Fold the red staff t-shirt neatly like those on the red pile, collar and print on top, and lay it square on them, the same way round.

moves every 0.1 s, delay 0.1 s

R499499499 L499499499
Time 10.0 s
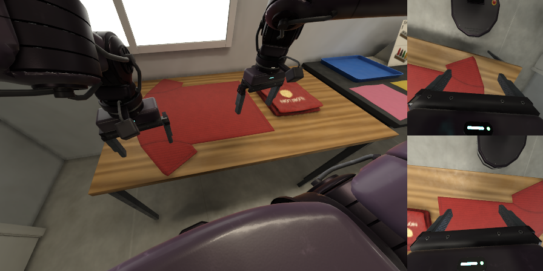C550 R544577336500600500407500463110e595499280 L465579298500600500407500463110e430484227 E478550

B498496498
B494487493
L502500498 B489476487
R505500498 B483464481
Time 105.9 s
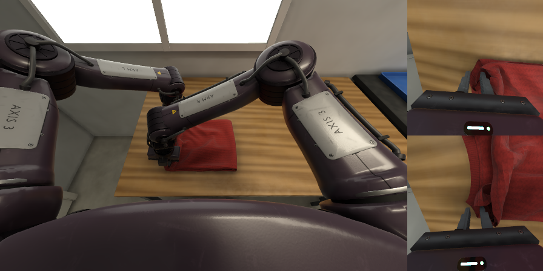C557 R460645299479598500598521500022e540542303 L459646346479598500598521501022e428538303 E500557

R486500499500500507500 L486500499500500507500
R487500499500500507500 L487500499500500507500
R489500499500500507500 L488499499500500507500
R492499499500500506500 L492499498500500506500
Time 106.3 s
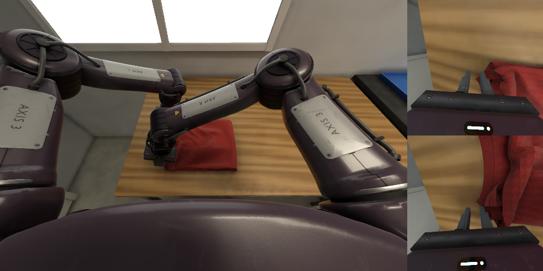C557 R453646299468595500595532500022e542545304 L453646347468595500595532500022e431538303 E500557

R495499499500500505500 L495499498501500505500
R497494499500500504500 L497494499501500504500e508497501
R499486499500500503500 L499485499500500503500e510490500
R501478499501500503500 L501477499500500503500
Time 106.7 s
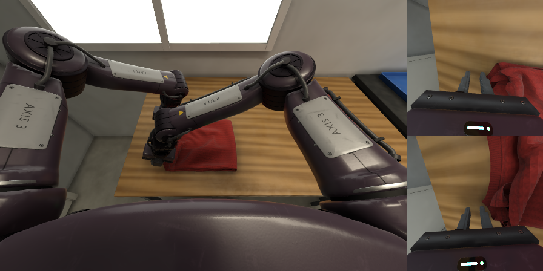C557 R451644299462592500592538500022e544547305 L450644346462593500593538501022e434538304 E500557

R501472498 L501472498
R504472499500500500500 L504472499500500500500
R507476499500500498500 L507475499500500498500
R513479499500500495500 L513479499500500496500
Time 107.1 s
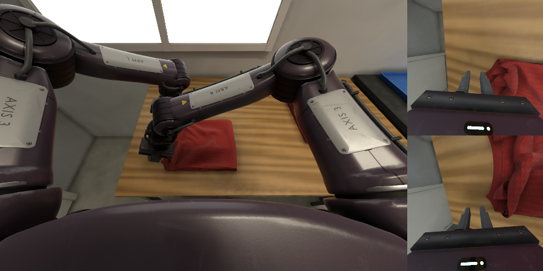C557 R452633299460592500592540500022e548542305 L451633347461592500592539501022e434531302 E500557

R519480500500500493500 L518480499500500493500
R521483499500500492500 L521483499499500492500
R520486499500500492500 L521486499499500492500
R514491499500500494500 L515491499500500494500
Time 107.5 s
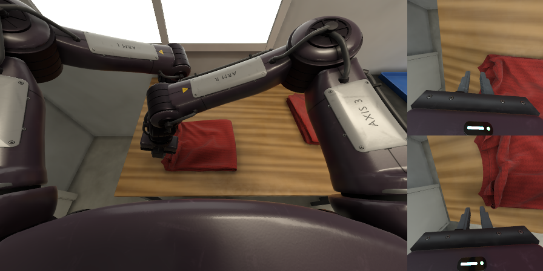C557 R459625299470595500595530500022e550534304 L459625347471596500596529500022e432526300 E500557

R507497499
L501499499
hold
R501499499500500500478 L501499499500500500478
R506501499500500498500 L506501499500500499500
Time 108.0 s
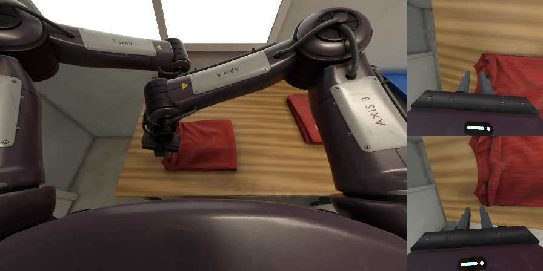C557 R462623299474597500597526500022e550532303 L461624347474597500597526500022e431526300 E500557

R513504500500500496500 L514504498500500496500
R521508500500500494500 L521507498500500494500
R527510501500500492500 L526510499500500492500
R529512501500500491500e501496499 L529513499501500491500
